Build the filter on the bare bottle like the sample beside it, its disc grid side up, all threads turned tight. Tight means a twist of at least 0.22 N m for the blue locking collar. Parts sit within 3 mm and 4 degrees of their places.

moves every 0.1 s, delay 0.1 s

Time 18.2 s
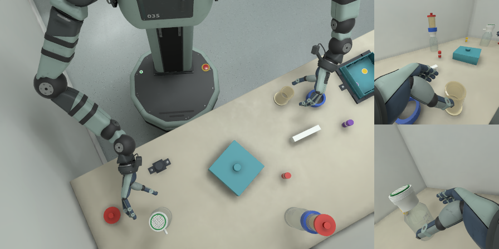C577 R470753241571534438434501425081t513489603i518589604m503589605r489590602e404712330 L603757340432571482474500597066t513500604i518421605m503421605r490421602e611671416

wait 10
R510505490 L493509505
R520510480 L486518507
R524510478499500501500 L485520505
R521510481 L485517502
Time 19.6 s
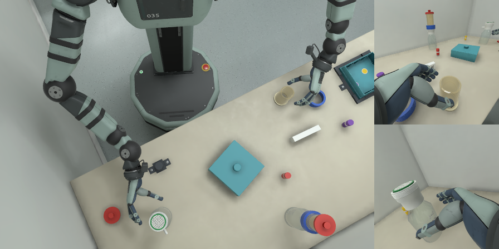C577 R476756236571534438434500425081t513489603i518589604m503589605r489590602e410713328 L599762342432571482474500597066t513500604i518421605m503421605r490421602e612672414

R516508486 L487513501
R511505490 L489509501
R505501495 L493504500
L497500500500500501500
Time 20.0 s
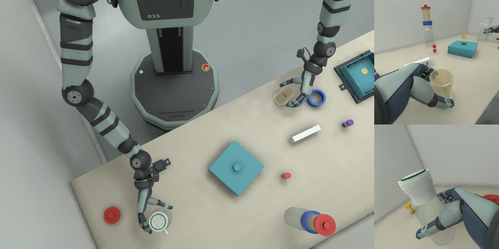C577 R483759229570534438434499425081t513489603i518589604m503589605r489590602e423715325 L595768342432571482474500597066t513500604i518421605m503421605r490421602e613675409

R499499501 L499499501
hold
hold
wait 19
R499499503t500507501i500495501m500498500r500497500 L499499501499501499500t500497500i500503500m500502500r500502500
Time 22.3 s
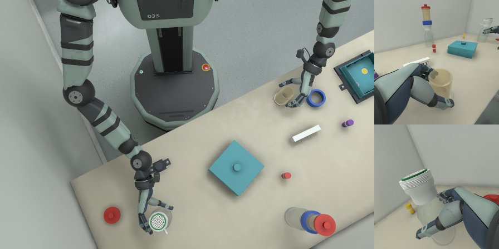C577 R483759229570534437434499425081t513489603i518589604m503589605r489590602e424715325 L595768342431570482474500597066t513500604i518421605m503421605r490421602e613675409

R498498504501500500500t500510501i500491501m500494500r500494500 L499498502499503499500t500494500i500507500m500506500r500506500
Ri500489501m500491500r500491500 Lt500491500i500509500m500509500r500509500
Rt500506500i500495500m500490500r500490500 Lt500489500i500506500m500510500r500510500
Rt500506500i501500500m500495500r500494500 Lt500495500i500506500m500505500r500505500
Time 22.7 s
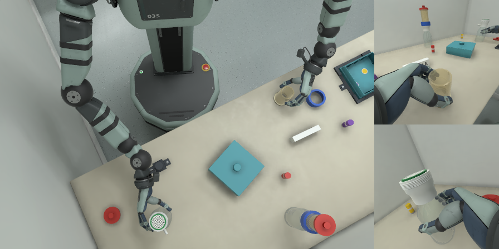C577 R482759230570535438434500425069t513499604i518579605m503582605r489582602e422715325 L595768342431571483476501597052t513493604i518429605m504428605r490428602e613675408

Rt500501500i500501500m500495500r500495500 Lt500496500i500505500m500505500r500505500
Rt500509501i500495501m500498500r500498500 Lt500494500m500502500r500505500
Rt501522500i499487501m500494500r500497500 Lt501480497i500509499m500505499
Rt502535496i499481500m500491500r500495500 Lt502468492i500516498m500508498
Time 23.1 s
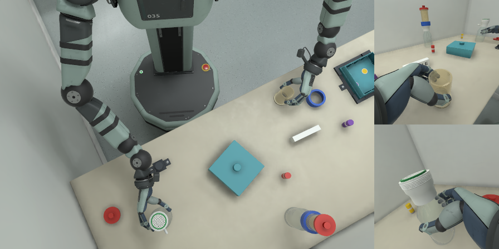C577 R483759230570535438434500425065t513500604i518578606m503578605r489578602e422715325 L595768342431571483476501597045t513489605i518433605m504432605r490435602e613675408

Rt502536495i499481500m500490500r500494500 Li499517497m500509498
Rm500490499 Lt501473493m500511498r500504499
Rt501533495 L499497500t501477495i499515498m500510498
Rt501532495 L498487498500498500500t500482496i500512498m500508498r500503500
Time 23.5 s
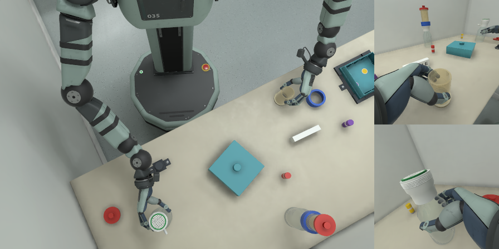C577 R483759230570535438434500425063t513503605i517578606m503578605r489578602e422715325 L595768342431571483476501597042t513487605i517433605m503432605r489436602e613675408

Rt501531496i500482500m500491500 L496475494t500486498i500509499m501506499r500502500
Rt500529497i500483500 L490468483500499500500t499489498i500507499m501505499r500501500
Rt500527498i500485500m501492500 L484468470t499491499i500505500m501504500
Rt500526498i500486500 L480473460t499492499
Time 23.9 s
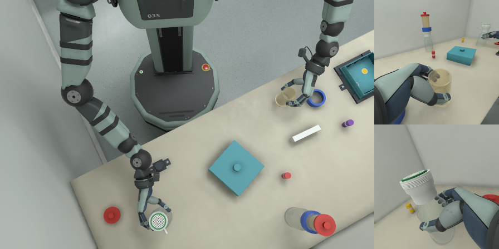C577 R482759230570535438434500425063t513502605i518578606m503578605r489577602e422715325 L592757336432571481474501597043t513488605i518433605m504433605r489437602e611672415

Rt500525498m500493500 L478479455t500490499
Rt501528497 L477483453500501501500t501487498i500507499m500505499
L477484453
L476483454500501500500
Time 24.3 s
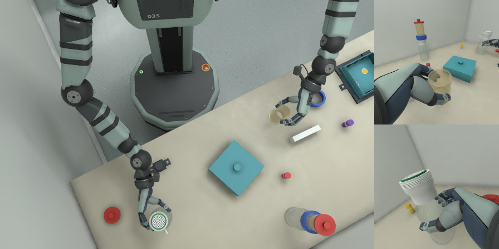C577 R483759230570535438434500425063t513502604i518578606m503578605r489577602e423715325 L583749317431570483475500597043t513489604i518433605m504432606r489437602e613673407

Rt500526498 L475483455t501487498
L473484455t501486498
Rt500525498i499487500 L472484456499501500500
L470484458i499507499
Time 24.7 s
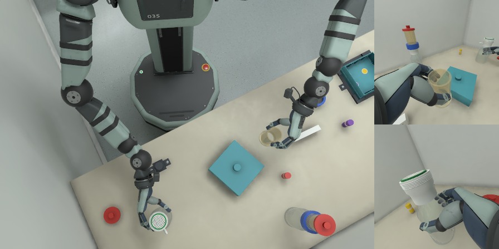C577 R483759230570535438434500425063t513502604i518578606m503578605r489577602e422715325 L572743296431570483476500597043t513488604i518433605m504433606r489437602e615674391

Rt500526498i499486500 L468484459
L466484460500501499500
L465484461
L464485461e484499457
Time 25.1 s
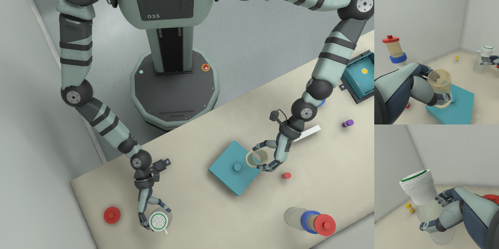C577 R483759230570535438434500425063t513502604i517578605m503578605r489577602e422715325 L558736278431571485478500598043t513488604i517433605m503433606r489437602e612673372

L465485461500501500500e481501458
L465485462e477497456
L465484462e474495459
L464485462499501500500
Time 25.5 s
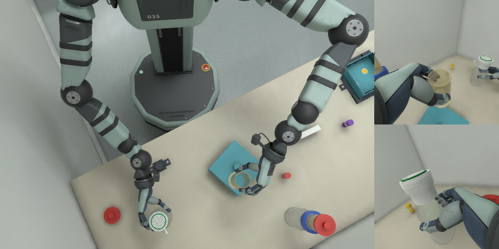C577 R483759230570535438434500425063t513502605i517578605m503578605r489577602e422715325 L543730260431571486479500598043t513488604i517433605m503433606r489437602e604672353

L463485463
L461486465
L458485468
L455486473500501500500
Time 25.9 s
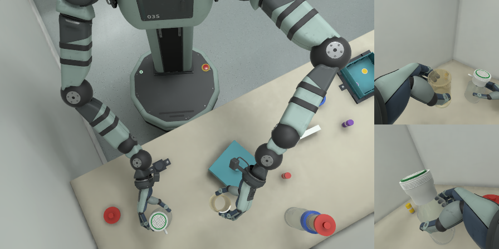C577 R483759230570535438434500425063t513502604i517578605m503578605r489577602e422715325 L527724244430571486480500598043t513488604i517433605m503433606r489437602e591670337

L452488479
L452491484
L454494488e461502481
L459497491e465506485
